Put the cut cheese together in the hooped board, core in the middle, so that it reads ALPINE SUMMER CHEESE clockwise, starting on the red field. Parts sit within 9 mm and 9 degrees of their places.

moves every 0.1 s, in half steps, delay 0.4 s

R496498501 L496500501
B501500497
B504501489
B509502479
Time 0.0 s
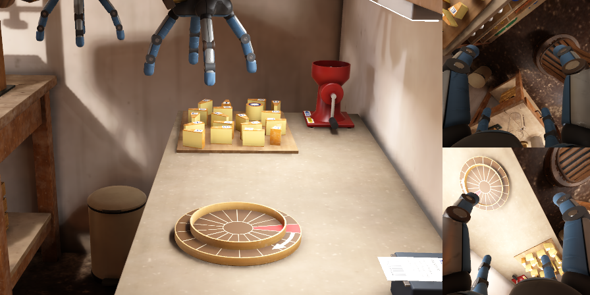C518 R490566588500600500482500598195t500390679i609500679m500609679r391500679e425511508 L404566702500600500518500402195t500610679i610500679m500390679r390500679e389510601

B513503469
B517504459
B520504450
B524504442
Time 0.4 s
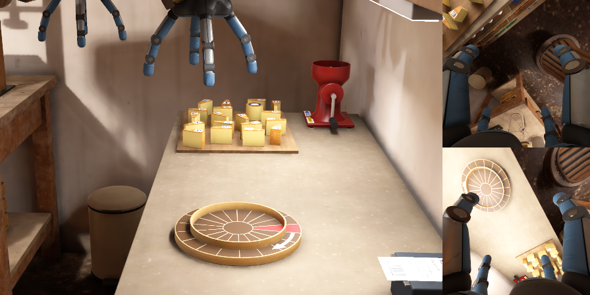C518 R491565582500600500486500599195t500390679i609500679m500609679r391500679e424511504 L409566699500600500514500401195t500610679i610500679m500390679r390500679e390510598

L496498501 B526505436
B528505430
B530505426
B531505423
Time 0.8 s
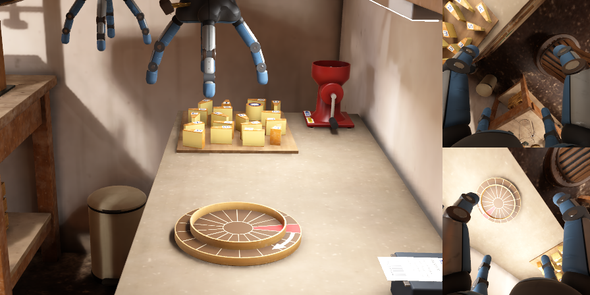C518 R494566556500600500501500600195t500390679i609500679m500609679r391500679e416511489 L431567684500600500499500400195t500610679i610500679m500390679r390500679e397510587

R499498503 B531506422
B531506423
B531505424
B530505427
